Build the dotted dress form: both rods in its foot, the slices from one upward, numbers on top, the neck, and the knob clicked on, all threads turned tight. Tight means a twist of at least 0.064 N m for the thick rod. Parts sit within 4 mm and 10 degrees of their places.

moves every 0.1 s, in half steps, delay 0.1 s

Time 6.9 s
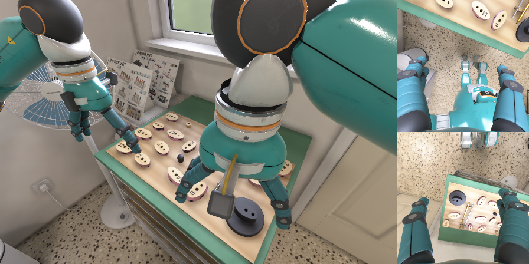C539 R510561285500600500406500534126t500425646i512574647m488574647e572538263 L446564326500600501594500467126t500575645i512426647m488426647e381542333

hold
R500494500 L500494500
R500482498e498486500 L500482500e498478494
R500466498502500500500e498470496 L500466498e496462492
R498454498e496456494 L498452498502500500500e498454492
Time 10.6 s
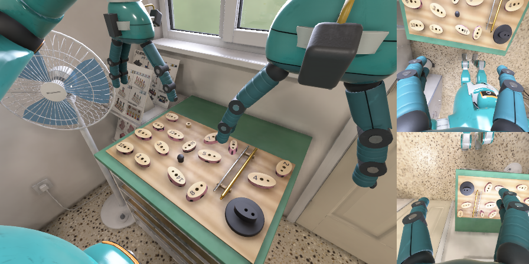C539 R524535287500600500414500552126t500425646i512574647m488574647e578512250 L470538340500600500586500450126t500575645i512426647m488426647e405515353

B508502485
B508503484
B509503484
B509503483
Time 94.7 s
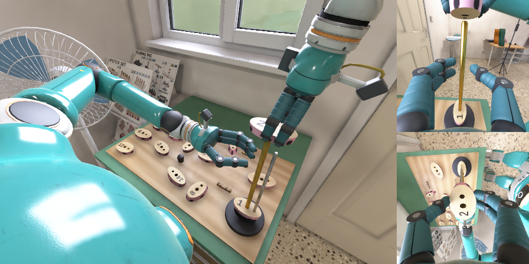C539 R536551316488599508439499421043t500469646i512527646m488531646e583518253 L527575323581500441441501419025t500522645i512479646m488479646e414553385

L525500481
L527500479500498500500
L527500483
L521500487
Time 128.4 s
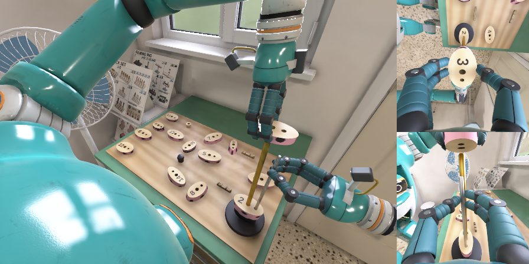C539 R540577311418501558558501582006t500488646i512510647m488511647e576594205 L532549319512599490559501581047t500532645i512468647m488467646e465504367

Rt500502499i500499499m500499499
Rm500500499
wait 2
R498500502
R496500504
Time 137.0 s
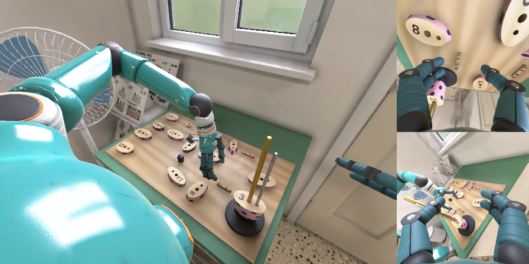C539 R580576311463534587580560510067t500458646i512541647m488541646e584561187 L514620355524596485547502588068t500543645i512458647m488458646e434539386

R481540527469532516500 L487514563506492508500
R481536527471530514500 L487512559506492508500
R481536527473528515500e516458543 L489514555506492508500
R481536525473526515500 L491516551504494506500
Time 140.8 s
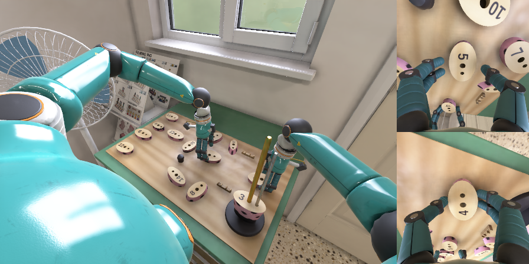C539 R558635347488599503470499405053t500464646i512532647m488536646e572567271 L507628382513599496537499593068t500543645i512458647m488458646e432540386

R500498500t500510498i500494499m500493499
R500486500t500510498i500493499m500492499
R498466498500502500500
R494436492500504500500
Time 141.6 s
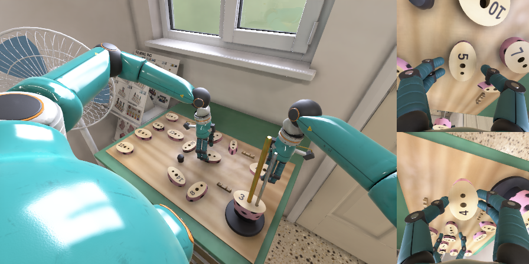C539 R556613344489599504465500406050t500466645i512532647m488535646e578555267 L508628382513599496537499593068t500543645i512458647m488458646e432540386

R485386477500510500500
R483388477498510502500
R483386477498510502500
R483384475500510500500
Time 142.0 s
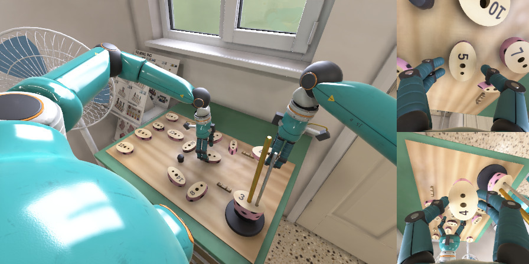C539 R553591339489599505458500409050t500466645i512532647m488535646e580546265 L507628382513599496537499593068t500543645i512458647m488458646e432540386

R483384475500510500500e502430492
R483388475498508502500e497416490
R483390475498508502500e493406484
R476408465500510500500e497426476
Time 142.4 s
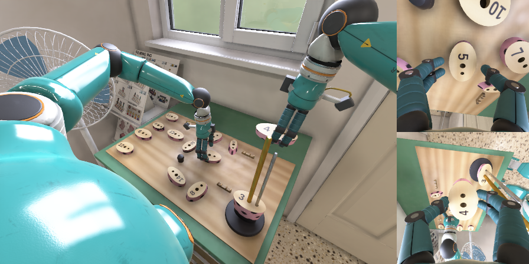C539 R549566334489599507451500413050t500466645i512532647m488535646e581531263 L507628382513599496537499593068t500543645i512458647m488458646e432540386

R466430452500510500500e500442470
R457462438498510502500e506454462
R454486432498508502500e512474457
R463500444500504500500e510488467
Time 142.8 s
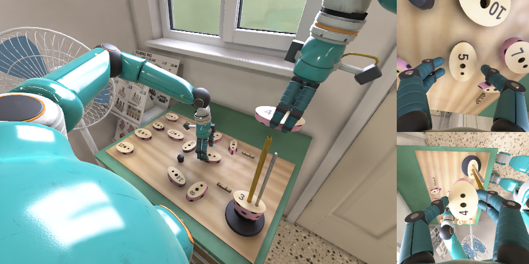C539 R542550324490599507445500417050t500466645i512532647m488535646e581517256 L507628382513599496537499593068t500543645i512458647m488458646e432540386

R476506463500502500500
R487504483
hold
hold
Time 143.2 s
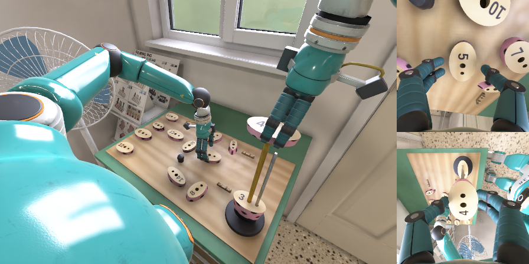C539 R536551315490599508443501418050t500466645i512532647m488535646e583515251 L507628382513599496537499593068t500543645i512458647m488458646e432540386

hold
R502502502498498500500
R502504504498496500500
R502510504
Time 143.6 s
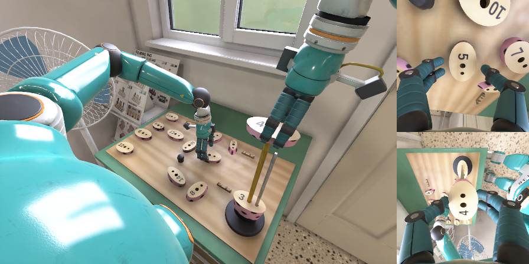C539 R537551315490599507443500418050t500466645i512532647m488535646e583515252 L507628382513599496537499593068t500543645i512458647m488458646e432540386

R502514502500498500500
R500514502
R500510502
R500506500
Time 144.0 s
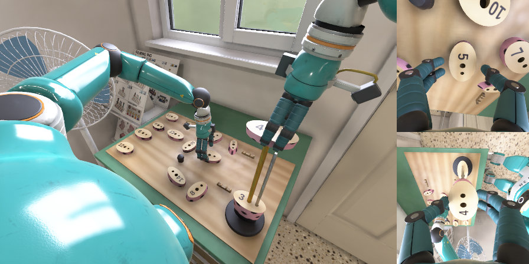C539 R537553316489599507445500417050t500466645i512532647m488535646e583517252 L508628382513599496537499593068t500543645i512458647m488458646e432540386

hold
hold
hold
R500510500 L500504500
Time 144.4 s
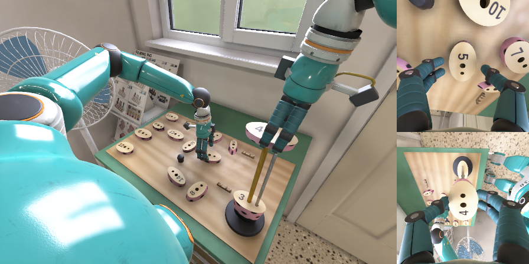C539 R537554316489599507445500417050t500466645i512532647m488535646e583517252 L508628382513599496537499593068t500543645i512458647m488458646e432540386

R500522500 L500510500
R500532500 L500520500500498500500
R500538500 L500524500t500497500i500504500m500504500
R500542500 L500520500i500502500m500503500
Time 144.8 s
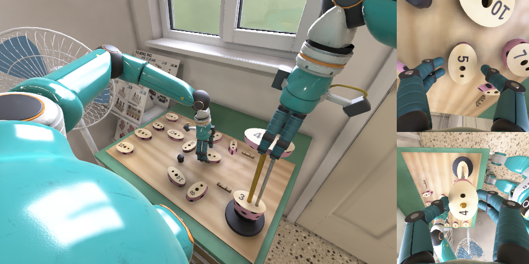C539 R537561316490599507445500417050t500466645i512532647m488535646e584520252 L508631382513599496536499593067t500543645i512458647m488458646e432542386

R500542500502502504500 L500512500t500497500i500503500m500503500
R502540498509502512500 L500506500t500495500i500505500m500505500
R504536498515502521500 Lt500495500m500505500
R504530498517502527500 Lt500495500i500505500m500505500
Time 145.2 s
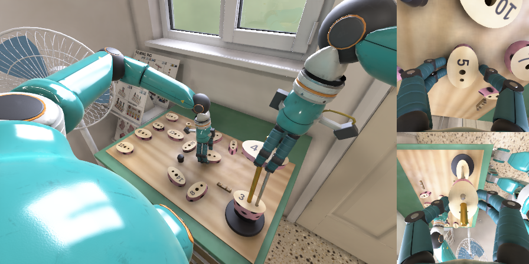C539 R537569316484598511444500417050t500466645i512532647m488535647e586525249 L508633382513599496536499593059t500538645i512462647m488463646e433543386

R504526498520500529500 Lt500495500i500505500m500505500
R504526498520500529500 Lt500501500i500505500m500499500
R504530498519500527500 Lt500499500i500501500m500501500
R502542498515500521500 Lt500496500i500502500m500503500
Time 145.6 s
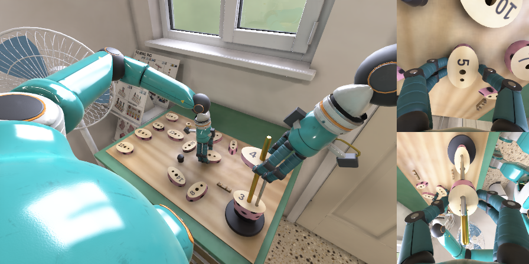C539 R537575315463590524443499418050t500466645i512532647m488535647e591535237 L508633382513599496536499593055t500537645i512466647m488464647e433543386

R502558498511500517500 Lt500491499i500504499m500506499
R500576500507500510500 Lt500490498i500506499m500507499
R500592500e501540486 Li500507499m500507499
R500598500 Lt500490498m500508499
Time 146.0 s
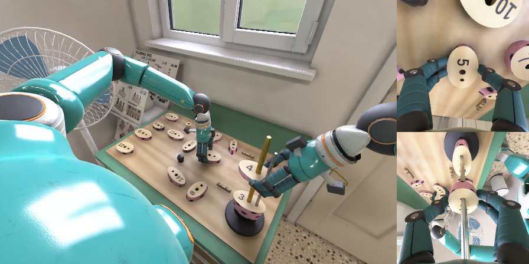C539 R537589315454584530444499417050t500466645i512532647m488535647e593546229 L508633382513599496536499593053t500535645i512466647m488464647e433543386

R500598500 L500500500i500508499
R500586500
R500566500t500506499i500495499m500494499
R500542500t500502500i500498500m500498500
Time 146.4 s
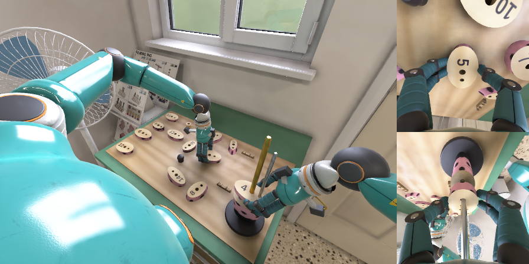C539 R537609315454584530444499417050t500466645i512532647m488535647e592556228 L508633382513599496536499593052t500535645i512466647m488464647e433543386

R500520500t500499500i500501500m500501500
R500508500t500498500i500502500m500502500
Rt500497500i500504500m500503500
Rt500496500i500505500m500504500
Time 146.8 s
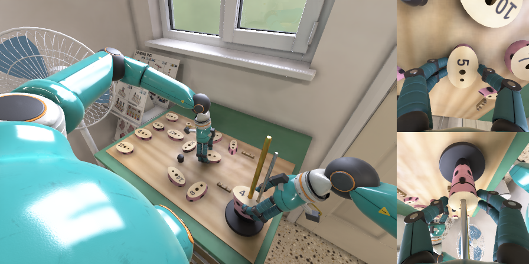C539 R537613315454584530444499417054t500464645i512534647m488537647e592559228 L508633382513599496536499593052t500535645i512466647m488464647e433543386

Rt500495500i500506500m500505500
Rt500496500m500502500
Ri500503500m500501500
R502500498 L500498500
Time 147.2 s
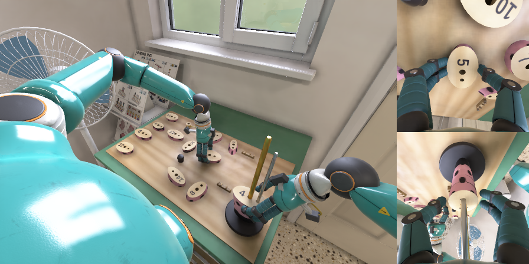C539 R537613315454584530444499417063t500459645i512539647m488540647e592559228 L508633382513599496536499593052t500535645i512466647m488464647e433543386

R515498489 L502486498
R533496476 L506468492
R560496457 L515442479500502500500
R583496438 L524420469500504500500
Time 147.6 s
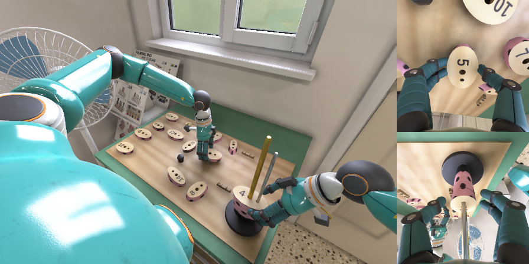C539 R542612311454584530444499417064t500459645i512540647m488540647e592558224 L508628381513599496536499593052t500535645i512466647m488464647e432542386

R591494429 L532408456500506500500e520454495
R585494432 L535406448500508500500
R565494447 L537402446500508500500
R542498464 L537402446500508500500
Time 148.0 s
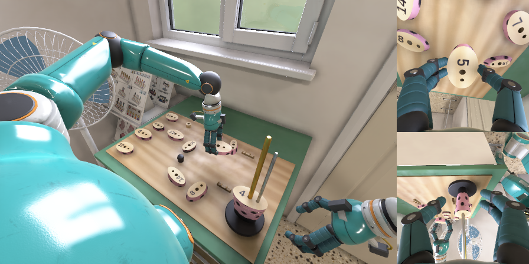C539 R561611296454583530444499417064t500459645i512540647m488540647e591552206 L516608371514599496541498591052t500535645i512466647m488464647e436532385

R519500483 L539402446500508500500
L539404444500508500500
R500500500 L539402446500508500500e545450480
L539404446500508500500
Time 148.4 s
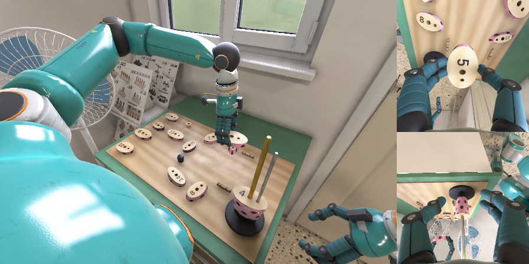C539 R564611293454583530444499417064t500459645i512540647m488540647e590550201 L524586358514599495546498589052t500535645i512466647m488464647e444524383

L539402446500508500500
L537402446500508500500
L537402446500508500500
L537404444500508498500
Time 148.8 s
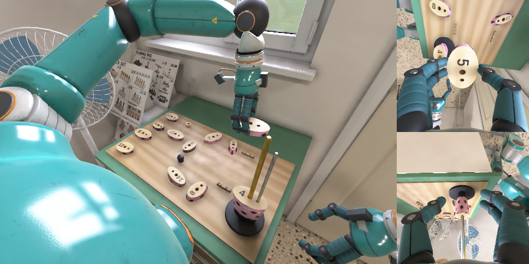C539 R564611293454584530444499417064t500459645i512540647m488540647e591550201 L534562345514599494552498585052t500535645i512466647m488464647e457511375

L527420437500508498500
L510440429500508500500
L490466420500506500500
L476490419500506500500e507474482
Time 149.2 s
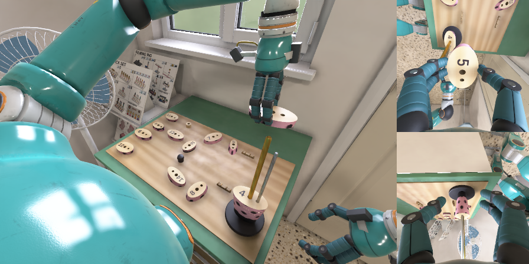C539 R564611293454584530444499417064t500459645i512540647m488540647e591550202 L537549332514599494556498583052t500535645i512466647m488464647e463505369

L475502435
L482504459
L491504480
hold
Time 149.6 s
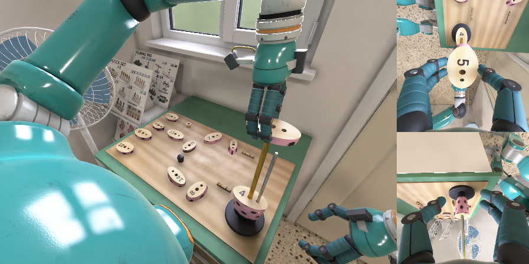C539 R564611293454583530444499417064t500459645i512540647m488540647e590550202 L532549319514599494558497581052t500535645i512466647m488464647e464501366

hold
hold
L500504500
L500508500498498500500
L500514502
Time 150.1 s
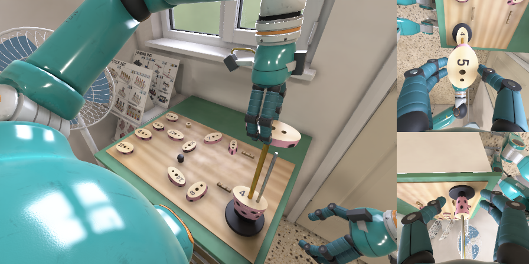C539 R564611293454583530444499417064t500459645i512540647m488540647e590550202 L532550319514599493558498582052t500535645i512466647m488464647e464501366

L500518502500498500500
L500528500
L500536498
L500538500
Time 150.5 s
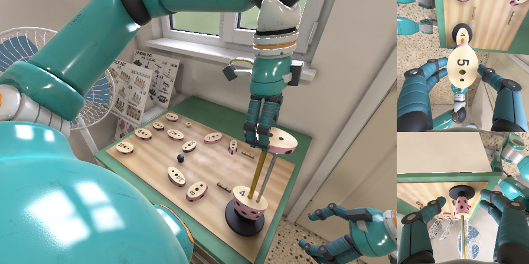C539 R564611293454584530444499417064t500459645i512540647m488540647e590550202 L532555319514599493557498582052t500535645i512466647m488464647e465503367

L500538500500500498500
L500544500498502496500
L498550502494502492500
L498548504489502485500
